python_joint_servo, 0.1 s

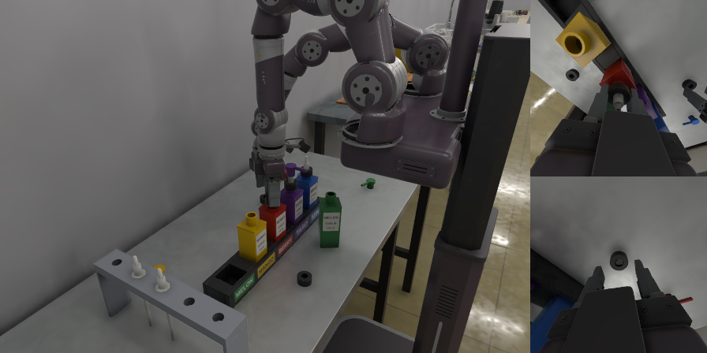R joints -25 64 33 57 0 26 -35, 462 1 55, 0 0 -100, 87 -50 0, 56. L joints 2 16 56 108 -7 -1 47, 300 199 168, 0 0 -100, 67 -74 0, 37. Torso joints 852. Base. Camera -181 928 688, 50 -73 -46, -83 -56 -3
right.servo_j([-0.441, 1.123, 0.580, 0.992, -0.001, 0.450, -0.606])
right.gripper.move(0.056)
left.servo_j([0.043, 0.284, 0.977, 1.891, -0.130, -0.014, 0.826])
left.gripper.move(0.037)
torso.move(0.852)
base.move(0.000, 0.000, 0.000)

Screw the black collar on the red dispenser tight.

left.servo_j([0.034, 0.237, 1.039, 1.848, -0.354, 0.015, 0.588])
left.gripper.move(0.027)
